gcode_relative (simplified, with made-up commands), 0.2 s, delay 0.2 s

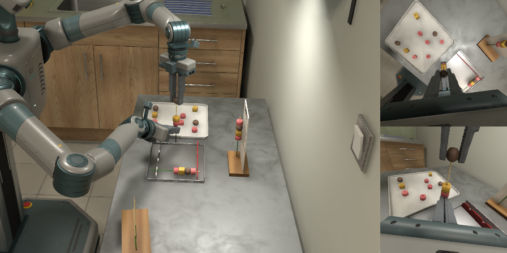R 638 -29 61, 54 72 -43, 80 -60 0, 2. L 639 -27 188, 0 0 -100, 80 -60 0, 23. Base. Camera 695 -1573 1005, 0 86 -51, 100 2 3

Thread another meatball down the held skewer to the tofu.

T1 G91 G1 X0.0 Y0.0 Z0.0 A0.0 B0.0 C0.0 S0.0
T2 G91 G1 X0.0 Y0.0 Z0.0 A0.0 B0.0 C0.0 S21.1
